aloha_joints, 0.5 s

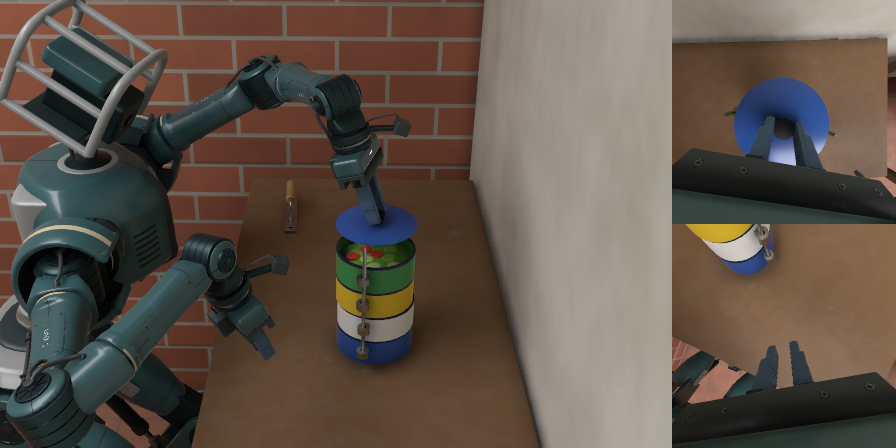R joints 95 81 -73 138 -81 84 23, 344 -247 919, 30 22 -93, 59 -81 0, 18. L joints 121 2 -92 64 -76 90 48, 521 -54 1056, 31 -8 -95, -27 -96 -1, 27. Torso joints 246. Base. Camera 490 -1352 1775, -2 87 -50, 100 3 0
[2.109, 0.033, -1.604, 1.122, -1.327, 1.570, 0.836, 0.24, 1.665, 1.412, -1.276, 2.407, -1.413, 1.461, 0.397, 0.16, 0.246, 0.000, 0.000, 0.000]

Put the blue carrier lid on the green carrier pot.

[2.044, 0.074, -1.640, 1.243, -1.372, 1.489, 0.904, 0.00, 1.665, 1.412, -1.276, 2.407, -1.413, 1.461, 0.397, 0.16, 0.246, 0.000, 0.000, 0.000]
